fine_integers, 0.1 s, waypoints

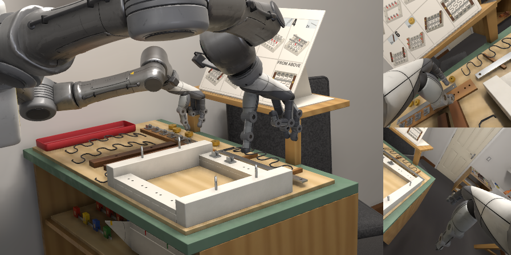R 504 -396 236, 0 0 -100, 100 -1 0, 104, tips 9 -10 133, 26 112 135, 7 113 135, -11 43 72. L 771 220 96, 3 0 -100, -100 0 -3, 15, tips 15 -29 134, 16 -73 135, 7 -47 80, -11 -43 71. Base. Camera -300 -1278 592, 56 79 -26, 81 -59 -5
50448,-39564,23565,-22291,-22130,-10,10370,875,-1008,13302,2586,11219,13494,651,11268,13534,-1104,4312,7161,77075,21978,9561,-22080,22053,-356,1500,1500,-2863,13364,1622,-7251,13509,696,-4714,7978,-1093,-4295,7114,0,0,0

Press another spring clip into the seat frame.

50428,-39597,23557,-22213,-22218,23,10370,877,-993,13308,2491,11221,13493,655,11266,13535,-1078,4308,7225,77743,24809,8808,-22206,21900,-378,1476,1492,-2811,13339,1601,-7245,13506,687,-4738,7942,-1091,-4295,7124,9,8,3
